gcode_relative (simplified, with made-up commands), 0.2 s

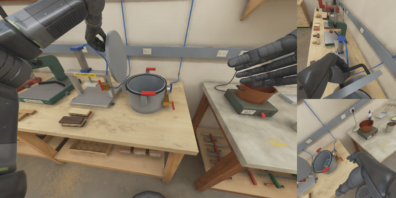R 324 -146 427, 35 73 -59, 68 -63 -38, 96, tips 15 -12 123, 21 106 124, 4 106 125, -13 107 122, -28 104 102. L 643 312 399, 66 -21 -73, -4 -97 24, 0, tips 15 -43 123, 21 -55 125, 5 -48 123, -13 -48 122, -28 -50 109. Camera 102 11 505, 76 11 -64, 14 -99 -1

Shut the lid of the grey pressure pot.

T1 G91 G1 X0.0 Y1.3 Z0.1
T2 G91 G1 X0.9 Y-15.6 Z3.3 A-0.2 B0.5 C0.0 S0.4
T2 M100 (index) -0.2 2.4 -1.0
